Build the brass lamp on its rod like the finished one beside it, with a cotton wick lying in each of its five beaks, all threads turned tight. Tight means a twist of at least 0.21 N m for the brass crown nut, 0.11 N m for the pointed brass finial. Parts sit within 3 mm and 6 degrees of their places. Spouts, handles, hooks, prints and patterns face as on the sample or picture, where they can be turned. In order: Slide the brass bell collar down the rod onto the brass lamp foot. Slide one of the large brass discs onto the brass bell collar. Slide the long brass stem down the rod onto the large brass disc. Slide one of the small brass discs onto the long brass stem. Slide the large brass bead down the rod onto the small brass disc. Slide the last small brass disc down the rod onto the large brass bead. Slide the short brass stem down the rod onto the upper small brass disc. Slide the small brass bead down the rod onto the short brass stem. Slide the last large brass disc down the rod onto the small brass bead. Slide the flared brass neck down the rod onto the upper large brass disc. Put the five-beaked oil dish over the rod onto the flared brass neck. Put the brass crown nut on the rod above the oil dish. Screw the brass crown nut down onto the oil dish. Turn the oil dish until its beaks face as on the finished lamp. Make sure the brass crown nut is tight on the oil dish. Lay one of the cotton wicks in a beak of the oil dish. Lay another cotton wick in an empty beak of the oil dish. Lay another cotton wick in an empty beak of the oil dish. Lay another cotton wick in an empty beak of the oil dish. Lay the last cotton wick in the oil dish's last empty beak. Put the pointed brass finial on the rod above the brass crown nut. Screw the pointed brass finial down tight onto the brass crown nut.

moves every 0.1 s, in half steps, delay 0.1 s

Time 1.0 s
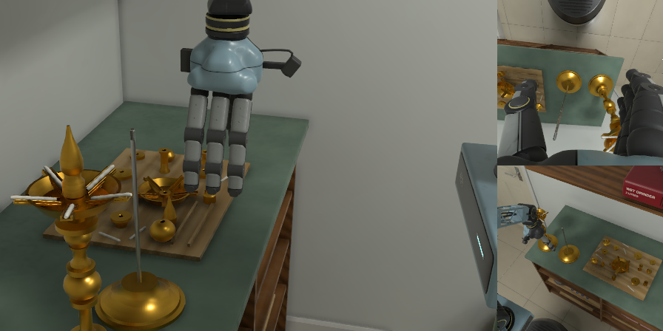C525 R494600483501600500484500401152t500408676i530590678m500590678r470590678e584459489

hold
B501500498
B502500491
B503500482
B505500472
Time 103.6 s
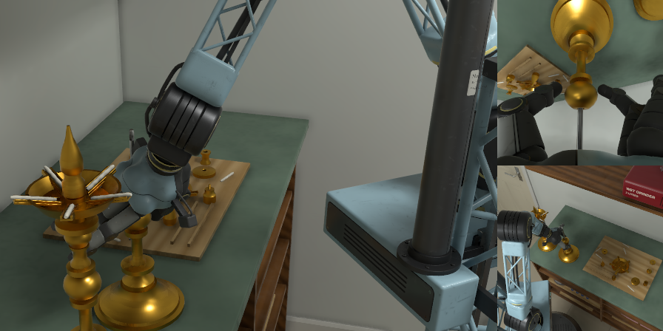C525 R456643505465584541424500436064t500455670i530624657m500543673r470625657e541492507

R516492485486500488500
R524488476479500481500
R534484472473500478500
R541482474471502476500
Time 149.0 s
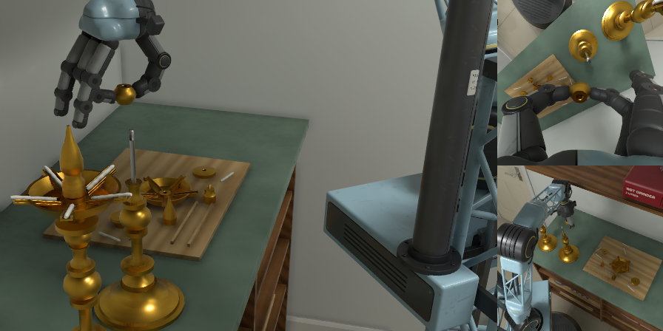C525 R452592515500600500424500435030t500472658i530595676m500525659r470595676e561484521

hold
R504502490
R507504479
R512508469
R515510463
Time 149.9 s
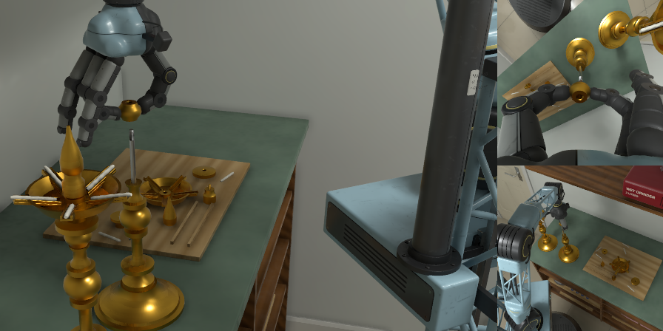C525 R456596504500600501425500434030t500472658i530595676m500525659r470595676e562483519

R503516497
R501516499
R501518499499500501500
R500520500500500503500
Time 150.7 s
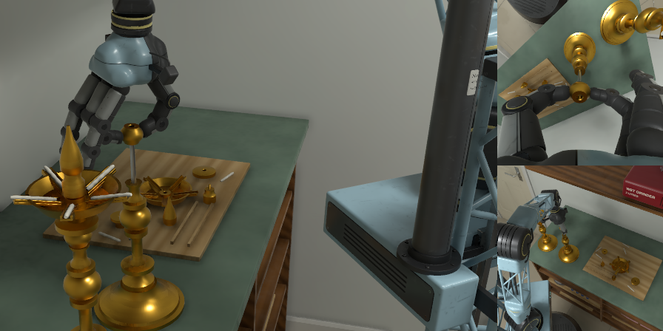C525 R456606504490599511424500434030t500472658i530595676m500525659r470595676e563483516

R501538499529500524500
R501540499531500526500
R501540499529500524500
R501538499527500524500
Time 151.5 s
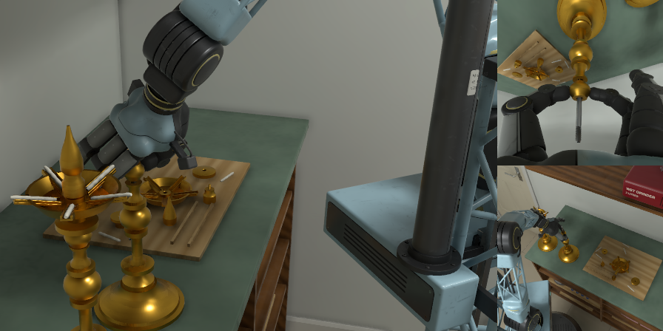C525 R455621505465584541424500435029t500472657i530595676m500524659r470595676e559484506

R501512499
R500508500
R500508500
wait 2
Rt500507497m500489496
Rt500500501m500499500
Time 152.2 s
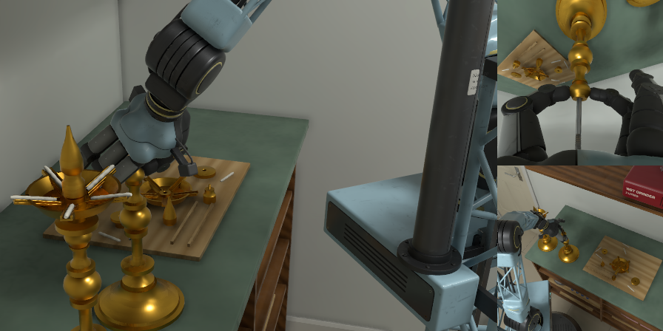C525 R455622505464584541424499435030t500472657i530595676m500525659r470595676e558484506

Rt500499500m500500501
Rm500501500
Rt500499500
Rm500500499
Rt500496500i500502499m500504500r500502499
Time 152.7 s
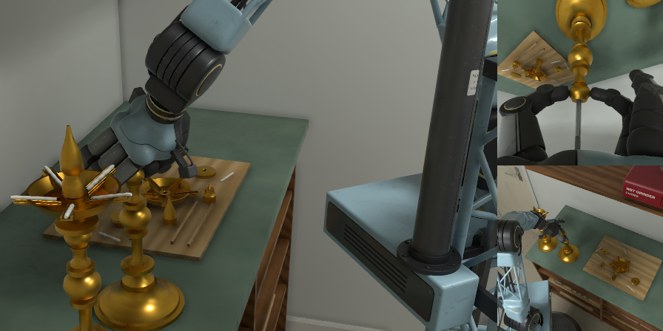C525 R455622504464584541424500435034t500470657i530595676m500527660r470595676e558484506

Rt500491502i500515492m500509501r500514493
Rt500488506i500517490m500513506r500520489
Rt500492506i500516490m500508506
Rt500497504i500514490r500515489
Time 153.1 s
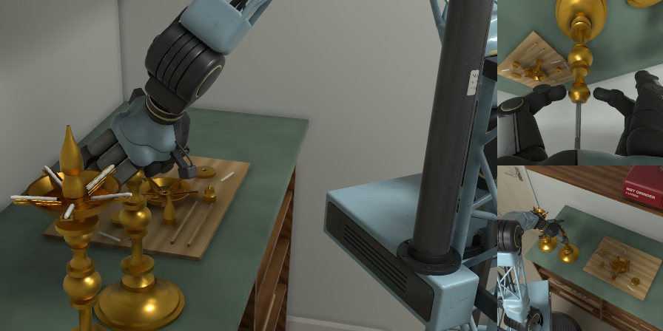C525 R455623504464584541424500435053t500461661i530609669m500537663r470610668e558484506

Ri500513490r500512491
Rm500499500
Ri500505495r500505496
Ri500503498
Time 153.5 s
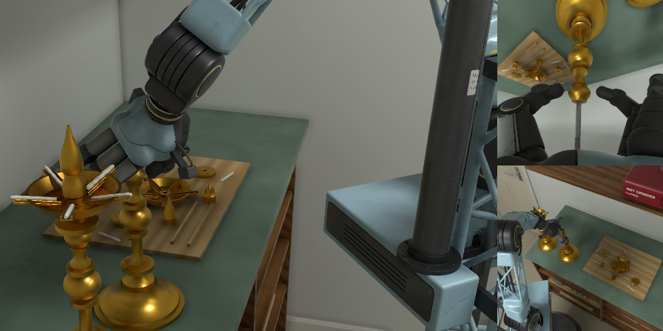C525 R455623504464584541424500435056t500459664i530623659m500538666r470624658e558484506

R500498500
R501492501499500499500
R501482501494500494500
R500466503487500490500
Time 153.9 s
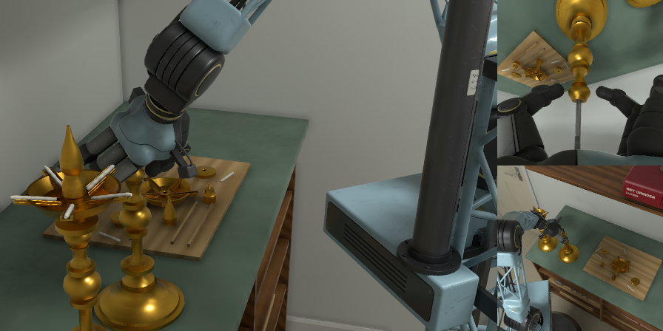C525 R455622505465585541424500435055t500460663i530625657m500538665r470625657e559484507

R497448503480500483500
R497434506475500480500
R499428504472500477500
R496424504471500476500
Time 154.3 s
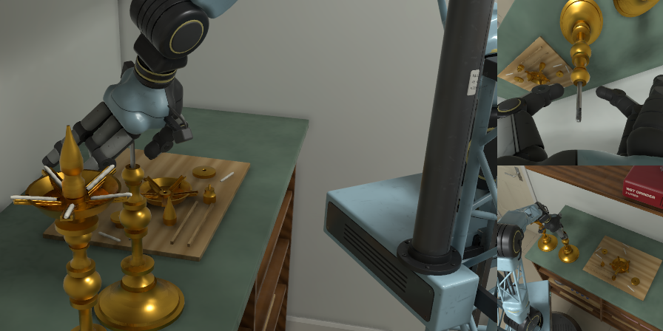C525 R455611505476593528424500435055t500460663i530625657m500538665r470625657e566482511

R494422503469500474500
R497426508471500476500
R501432521472502477500
R506448541479506481500
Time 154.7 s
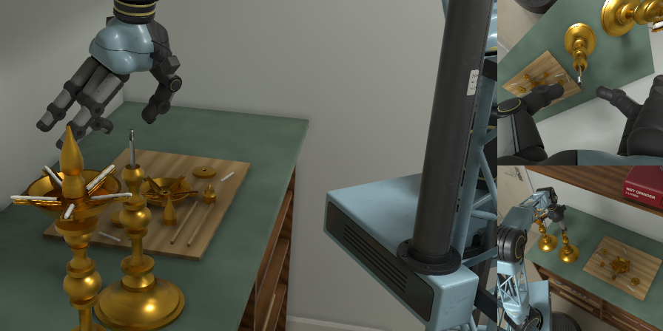C525 R455595506493599508424500434055t500460663i530625657m500538665r470625657e566482516

R510474571487510490500
R517504589496512496500
R520532598499514499500
R518554596499514499500
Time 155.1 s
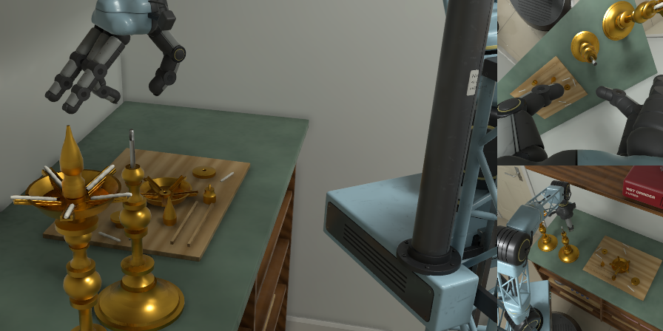C525 R458591521499600500420500440055t500460663i530625657m500538665r470625657e567482521

R518564596500514500500
R518564594501514499500
R520562592501514499500e480510525
R516564594501514501500
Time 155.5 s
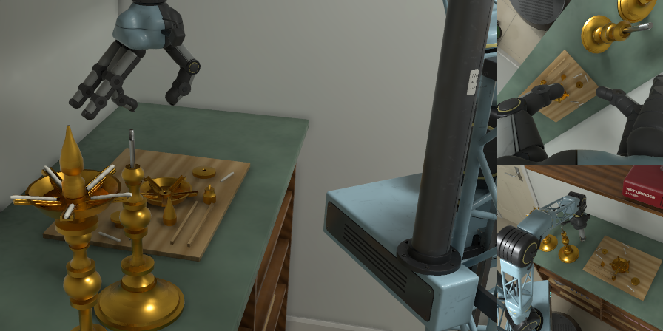C525 R461604541500600499414500449055t500460663i530625657m500538665r470625657e563484527

R517564592501512501500
R518562594501512501500
R518562594501514501500
R517564592503514500500
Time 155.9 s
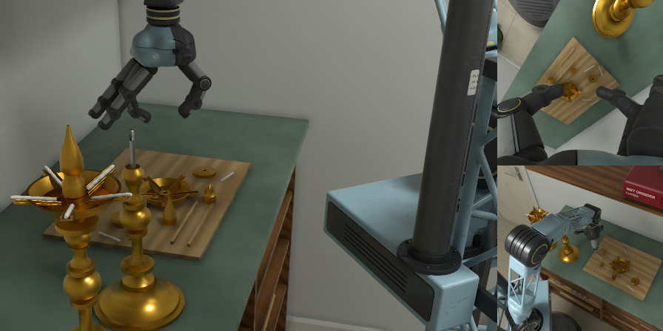C525 R465618561500600499410499457055t500460663i530625657m500538665r470625657e558487535

R520564592501514499500
R518564594500514500500
R518562594501514501500
R518562594501514501500
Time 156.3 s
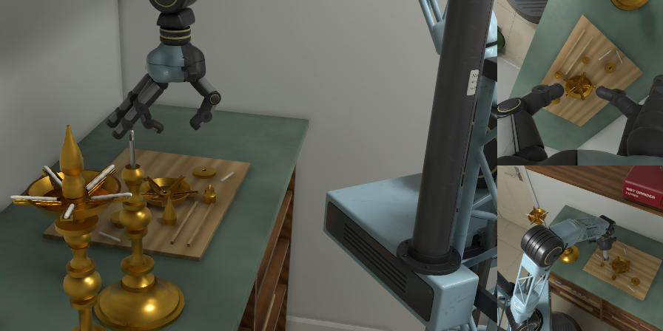C525 R468632580500600499406500467055t500460663i530625657m500538665r470625657e552493546

R517564592501512501500
R517564592501512501500
R517562592503514500500
R518562591503514500500
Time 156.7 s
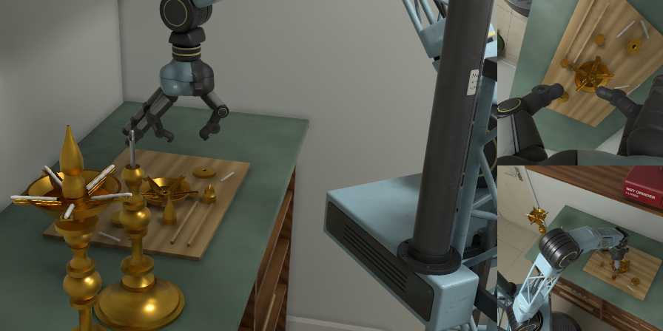C525 R472645600500600499403500476055t500460663i530625657m500538665r470625657e547501559

R517564592501514501500
R518562591500514500500
R516558585501512501500
R513550574501510501500
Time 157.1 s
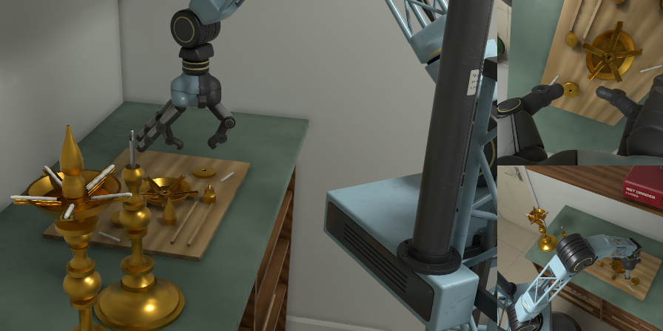C525 R475659620500600499401500487055t500460663i530625657m500538665r470625657e543512572

R512540561501508501500
R509530544501506501500
R505518526501504501500
R503510514
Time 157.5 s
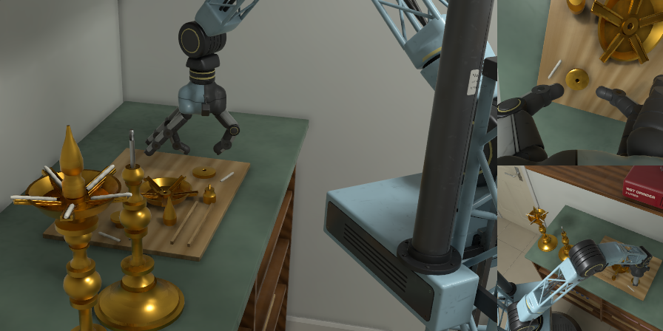C525 R477667631500600499400500492055t500460663i530625657m500538665r470625657e542518579

R501504507501502499500
R501502504
hold
hold
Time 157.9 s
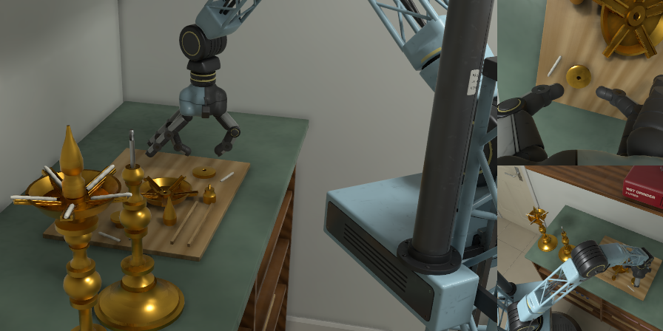C525 R477668633500600500400500493055t500460663i530625657m500538665r470625657e541519579

hold
hold
R501508499
R500516497
R500530497
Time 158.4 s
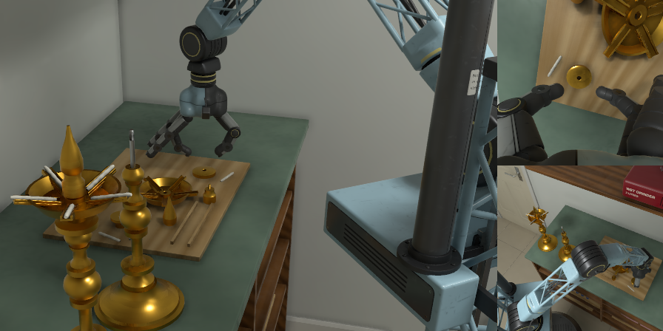C525 R478670633500600500400500493055t500460663i530625657m500538665r470625657e541520579

R500538497
R501542499
R501536499
R499526499
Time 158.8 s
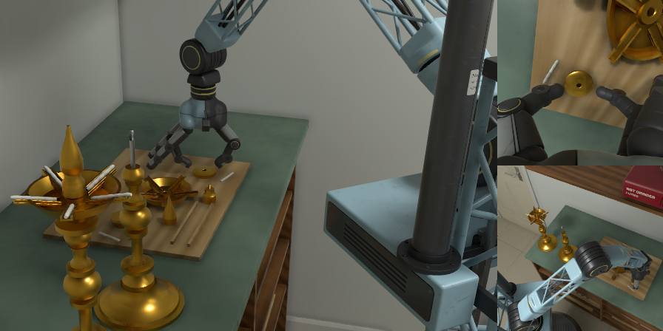C525 R478678632500600500400500493055t500460663i530625657m500538665r470625657e538524582

R499516499
R500508500
R501506499
R500504500
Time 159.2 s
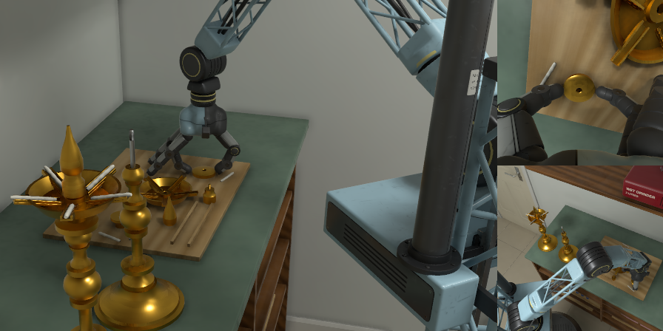C525 R478680632500600500400500493055t500460663i530625657m500538665r470625657e537525583

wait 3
Rm500496495
Rm500495495
Rm500499500
Rt500503499i500499501m500499502r500499501
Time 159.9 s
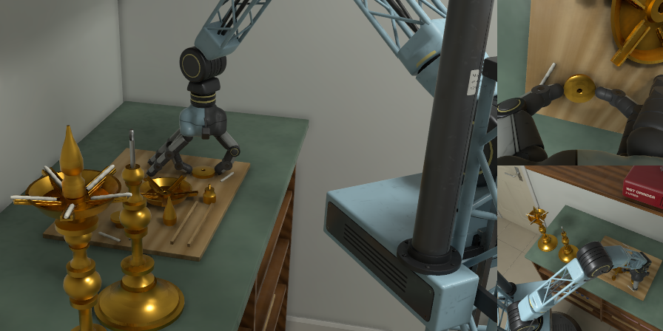C525 R478681632500600500400500493052t500459663i530625657m500535661r470625657e537525583

Rt500505499i500495504m500497502r500496503
Ri500493506r500494505
Rt500504499i500493506m500495498r500494505
Ri500492506r500492506
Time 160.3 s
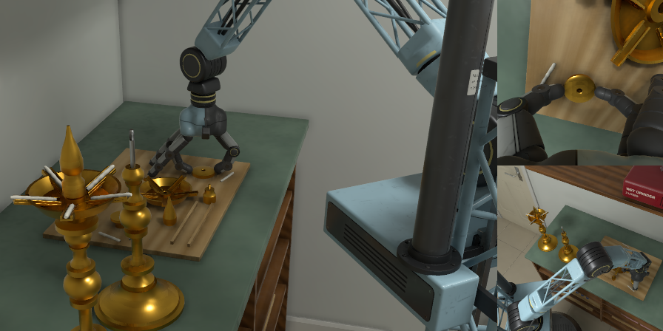C525 R478680632500600500400500493051t500461663i530620661m500535664r470620661e537525583

Rr500493505
hold
Rt500503499i500496503r500495503
R500500500i500495503r500495503
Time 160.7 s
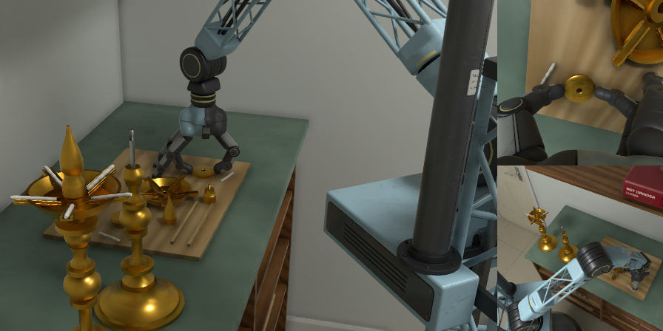C525 R478680632500600500400500493049t500462662i530612667m500534663r470612667e537525583

R500498500
R500498500
R500498500t500502498m500497498
Rt500502499
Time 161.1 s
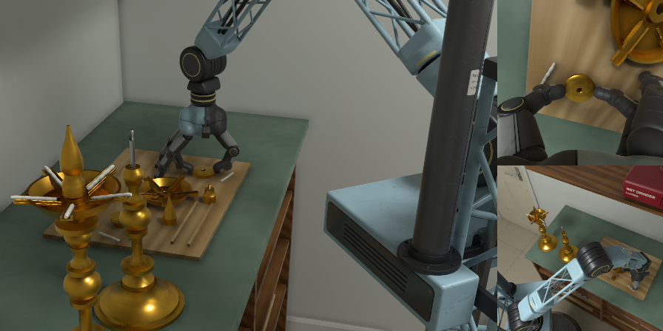C525 R478680632500600500400500493046t500463661i530608669m500533662r470608669e537525582

hold
Rt500502499i500499501m500496498r500498501
Rt500503499i500496502m500495498r500496503
Rt500504498i500498501m500494497r500498501
Ri500501499m500493497r500501500
R501494499t500505498i500503498m500492497r500503498
R500488500t500506498i500503498
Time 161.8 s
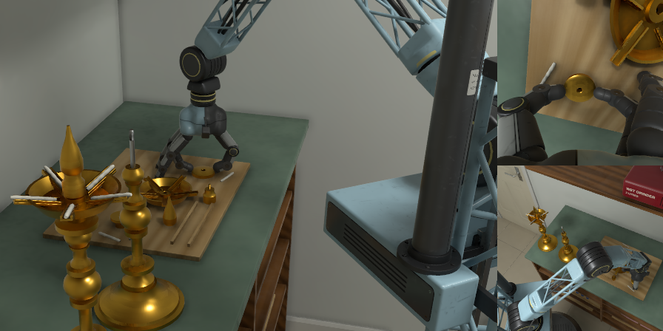C525 R478680632500600500400500493047t500463660i530607670m500533661r470607670e537525582

R500472500m500490496
R500454497500498500500t500507498i500501500
R497436480500490500500t500507497i500500501m500489495r500499500
R494426459500478500500
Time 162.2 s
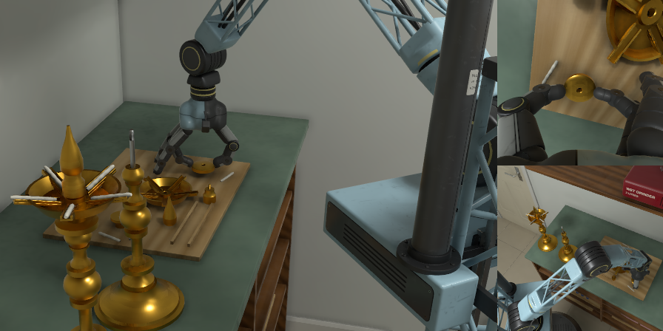C525 R478673631500600500400500492047t500463660i530609668m500533661r470609669e540520579

R488424442500470500500t500508497i500497501m500487495r500498501
R485424433500464500500t500509496i500499500m500486494r500498501
R485424430500462500500t500510496i500499501r500498502
R486424428500462500500i500498501m500485494r500497502
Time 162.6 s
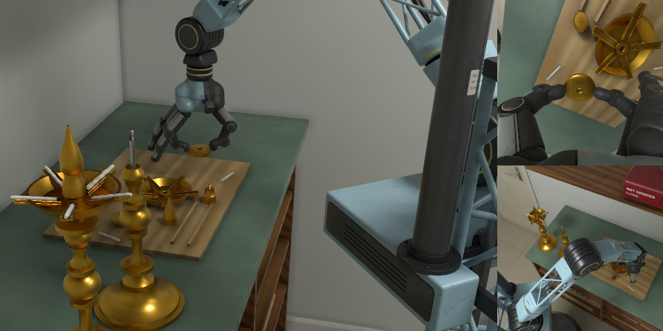C525 R475659621500600500404500473047t500463660i530607670m500533661r470607669e545511572

R486424428499464499500i500496502m500484493r500497502
R484426429499462499500t500511496i500497501m500483493r500497502
R484426429499462499500t500512495i500497502r500497502
R486424428499462499500i500497502m500482492r500497502
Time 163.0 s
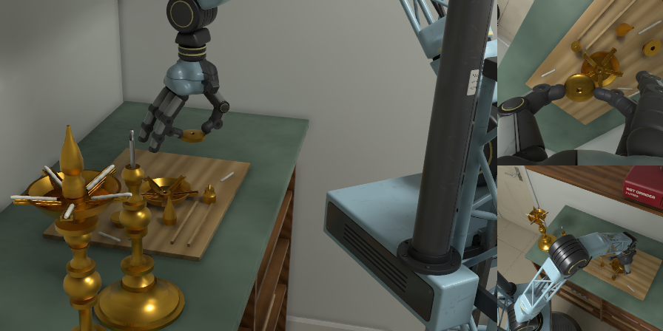C525 R472642604500600501417500444047t500463660i530604671m500533661r470604672e553499560

R486424428499464499500
R485424430499464501500t500513494i500496502m500480491r500497501
R485426430499462501500
R485424430499462499500t500514494i500496502m500479490r500497501
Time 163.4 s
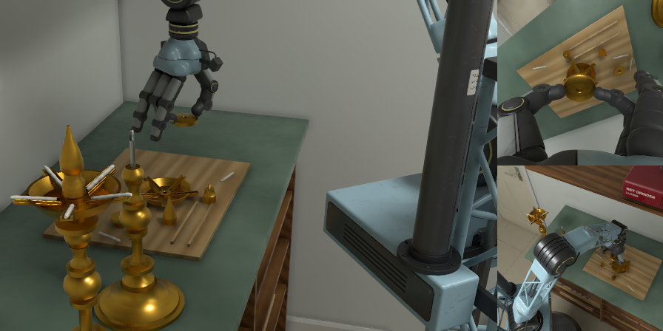C525 R469626589499600501436500423047t500463660i530600674m500533661r470600674e560492551

R483424428499462499500
R483426428499462499500t500515494i500497501m500477490r500497502
R486428428500464500500
R486432428500464500500i500498501r500497502
